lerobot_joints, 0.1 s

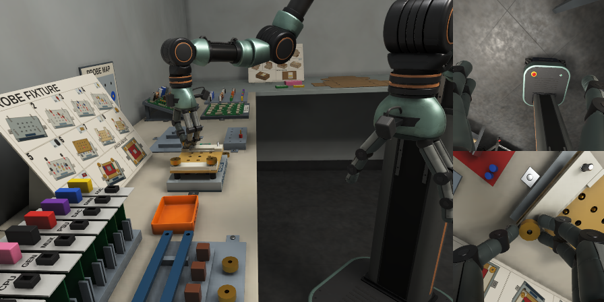R joints 23 16 72 15 -95 -95, 534 -365 82, 0 0 -100, -1 100 0, 22, tips 0 -20 144, 12 19 146, -12 19 146. L joints 13 -9 94 -10 -106 89, 484 183 114, 0 0 -100, 0 -100 0, 126, tips 0 75 145, 12 -74 147, -12 -74 147. Torso joints 880. Base. Camera 941 367 348, -56 -75 -35, -79 61 -5
{"right_j1.pos": 22.8, "right_j2.pos": 16.4, "right_j3.pos": 71.8, "right_j4.pos": 15.1, "right_j5.pos": -95.2, "right_j6.pos": -95.4, "right_grip.pos": 17, "right_thumb_x.pos": 0.0, "right_thumb_y.pos": -20.0, "right_thumb_z.pos": 144.2, "right_index_x.pos": 11.5, "right_index_y.pos": 19.0, "right_index_z.pos": 145.9, "right_middle_x.pos": -11.5, "right_middle_y.pos": 18.8, "right_middle_z.pos": 145.9, "left_j1.pos": 13.1, "left_j2.pos": -9.4, "left_j3.pos": 93.5, "left_j4.pos": -9.6, "left_j5.pos": -106.5, "left_j6.pos": 89.4, "left_grip.pos": 100, "left_thumb_x.pos": 0.0, "left_thumb_y.pos": 75.1, "left_thumb_z.pos": 145.4, "left_index_x.pos": 11.5, "left_index_y.pos": -74.1, "left_index_z.pos": 146.5, "left_middle_x.pos": -11.5, "left_middle_y.pos": -74.1, "left_middle_z.pos": 146.5, "t1.pos": 880.1, "forward.pos": 0.0, "left.pos": 0.0, "turn_left.pos": 0.0}

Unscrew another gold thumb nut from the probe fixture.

{"right_j1.pos": 22.5, "right_j2.pos": 16.5, "right_j3.pos": 72.3, "right_j4.pos": 15.3, "right_j5.pos": -95.4, "right_j6.pos": -66.3, "right_grip.pos": 17, "right_thumb_x.pos": 0.0, "right_thumb_y.pos": -19.9, "right_thumb_z.pos": 145.0, "right_index_x.pos": 11.5, "right_index_y.pos": 19.1, "right_index_z.pos": 145.9, "right_middle_x.pos": -11.5, "right_middle_y.pos": 18.5, "right_middle_z.pos": 145.8, "left_j1.pos": 13.0, "left_j2.pos": -9.5, "left_j3.pos": 93.5, "left_j4.pos": -9.6, "left_j5.pos": -106.5, "left_j6.pos": 89.4, "left_grip.pos": 100, "left_thumb_x.pos": 0.0, "left_thumb_y.pos": 75.2, "left_thumb_z.pos": 145.4, "left_index_x.pos": 11.5, "left_index_y.pos": -74.1, "left_index_z.pos": 146.5, "left_middle_x.pos": -11.5, "left_middle_y.pos": -74.1, "left_middle_z.pos": 146.5, "t1.pos": 880.1, "forward.pos": 0.1, "left.pos": -0.1, "turn_left.pos": 0.0}
